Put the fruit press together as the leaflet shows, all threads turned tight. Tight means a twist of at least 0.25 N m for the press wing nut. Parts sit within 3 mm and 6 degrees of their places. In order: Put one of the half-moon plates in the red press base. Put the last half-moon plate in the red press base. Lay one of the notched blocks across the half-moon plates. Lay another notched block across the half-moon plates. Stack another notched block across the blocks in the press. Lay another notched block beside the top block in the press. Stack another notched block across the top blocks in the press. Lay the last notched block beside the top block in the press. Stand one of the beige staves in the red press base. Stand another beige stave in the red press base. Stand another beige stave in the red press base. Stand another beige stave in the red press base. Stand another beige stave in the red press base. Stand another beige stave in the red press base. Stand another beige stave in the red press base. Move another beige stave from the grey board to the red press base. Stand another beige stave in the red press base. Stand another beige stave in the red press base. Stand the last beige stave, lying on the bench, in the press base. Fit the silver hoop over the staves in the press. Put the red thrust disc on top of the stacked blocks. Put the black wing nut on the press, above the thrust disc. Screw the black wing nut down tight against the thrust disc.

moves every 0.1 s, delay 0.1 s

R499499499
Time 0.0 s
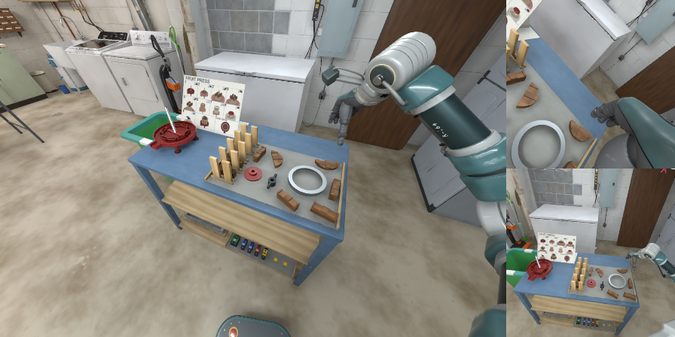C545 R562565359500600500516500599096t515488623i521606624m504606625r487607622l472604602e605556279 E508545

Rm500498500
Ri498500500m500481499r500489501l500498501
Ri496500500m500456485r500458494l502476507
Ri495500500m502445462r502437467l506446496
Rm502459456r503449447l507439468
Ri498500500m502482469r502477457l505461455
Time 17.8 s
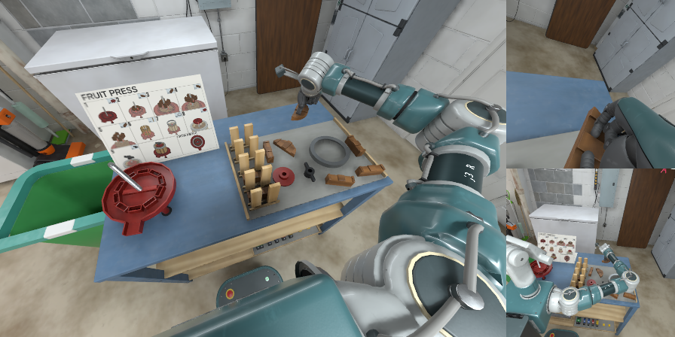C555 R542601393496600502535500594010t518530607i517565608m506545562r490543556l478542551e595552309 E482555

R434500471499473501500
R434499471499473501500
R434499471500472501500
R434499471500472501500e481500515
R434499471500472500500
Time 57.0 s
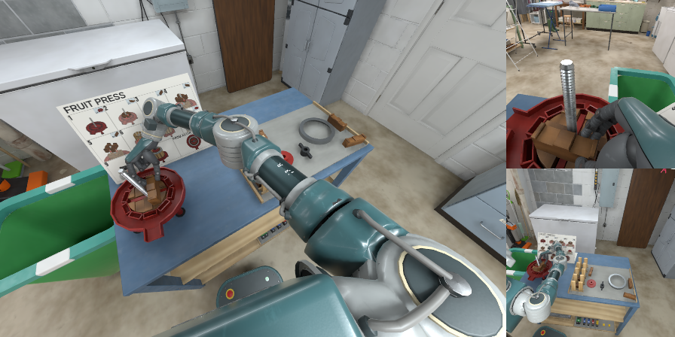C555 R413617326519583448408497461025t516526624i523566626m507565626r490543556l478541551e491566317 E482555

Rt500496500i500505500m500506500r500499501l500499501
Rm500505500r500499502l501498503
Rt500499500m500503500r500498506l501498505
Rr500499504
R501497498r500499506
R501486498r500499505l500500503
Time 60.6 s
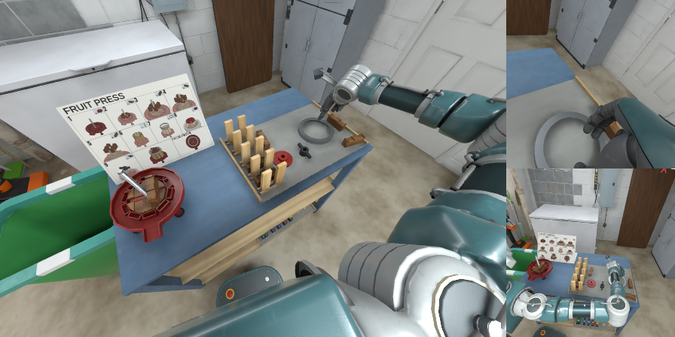C555 R573606397483598512555500583039t515520624i523573626m507574626r490540566l478539559e605545297 E482555

R560506527497529496500
R552517524497526497500
R539530518497520498500
R524538511498513498500
R511537505499507499500e478516519
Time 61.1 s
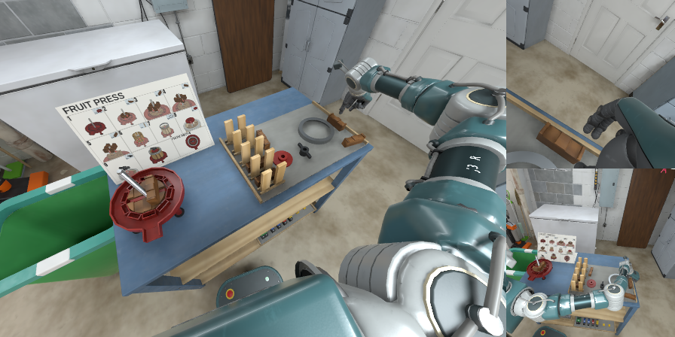C555 R602613409493599511586501550039t515520624i523573626m507574626r490540566l478539559e594546309 E482555

R502526501
R499511499
hold
R498499498
hold
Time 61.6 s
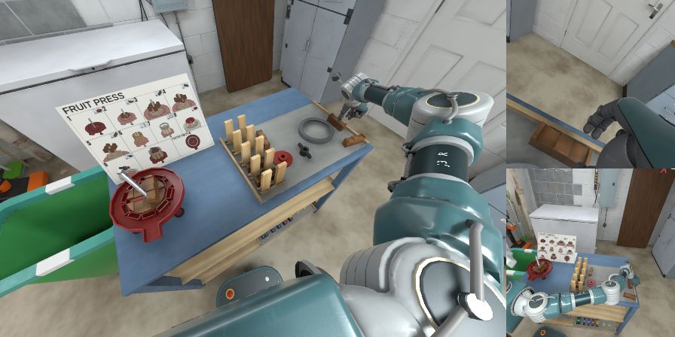C555 R606624411494599511589501545039t515520624i523573626m507574626r490540566l478539559e589550314 E482555

hold
hold
R498498498
hold
R498498498
hold
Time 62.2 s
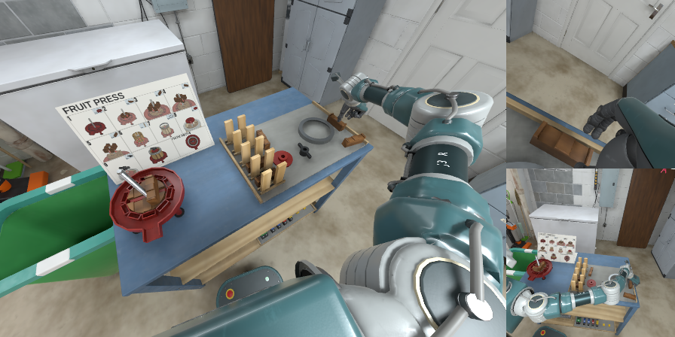C555 R605624411494599511589501545039t515520624i523573626m507574626r490540566l478539559e588550314 E482555

hold
R499507498
R499515498
R499519498
R499516499
R499510498
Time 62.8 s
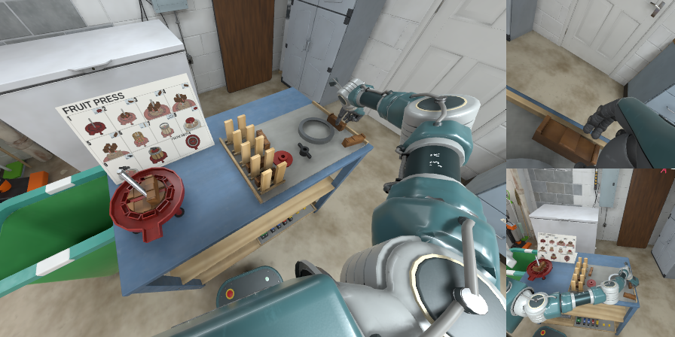C555 R605630411494599510589501545039t515520624i523573626m507574626r490540566l478539559e587553315 E482555

hold
hold
Rt500502501i500497500m500496500
Rt500505501i500494500m500494500
Rt500505500m500494500
Rt500506500i500494500m500494500
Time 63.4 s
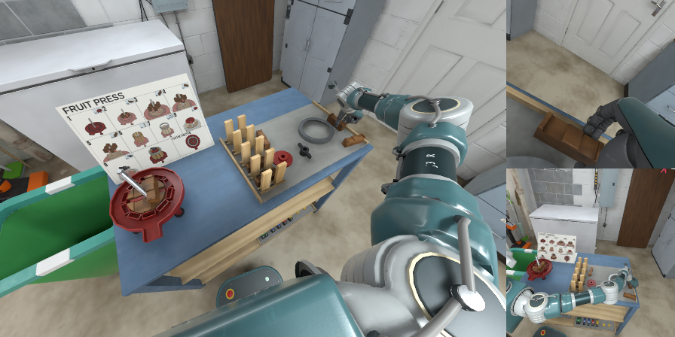C555 R605632411494599511589501545034t515522625i523571626m507570626r490540566l478539559e586554315 E482555

Rt500506500i500494500m500494500
Rt500505500i500494500m500494500
Rt500502499i500499499m500498499
Rt501513496i499495498m499495497r500500499l501500499
Rt502524492i499490496m499490495r500500497l501500497
